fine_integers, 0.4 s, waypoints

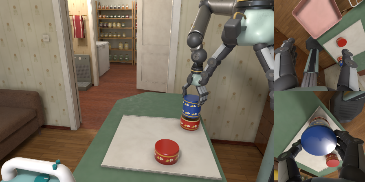R 133 -446 179, 1 -1 -100, -1 100 -1, 89, tips 0 -55 145, 23 48 147, 0 52 146, -23 47 147. L 554 -84 441, 0 0 -100, 0 -100 0, 126, tips 0 76 145, 23 -74 147, 0 -74 147, -23 -74 147. Base. Camera 932 54 564, -59 -73 -36, -78 63 0
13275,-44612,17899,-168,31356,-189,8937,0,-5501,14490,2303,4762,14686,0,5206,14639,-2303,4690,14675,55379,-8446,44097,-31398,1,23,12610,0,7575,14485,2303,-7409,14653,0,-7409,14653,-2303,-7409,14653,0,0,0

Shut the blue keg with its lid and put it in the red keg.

13357,-44580,16420,-169,31355,-186,7451,0,-2874,14399,2303,3333,14563,0,3630,14650,-2303,3336,14633,55361,-8454,44072,-31405,3,14,12610,0,7575,14485,2303,-7409,14653,0,-7409,14653,-2303,-7409,14653,-2,-6,-3
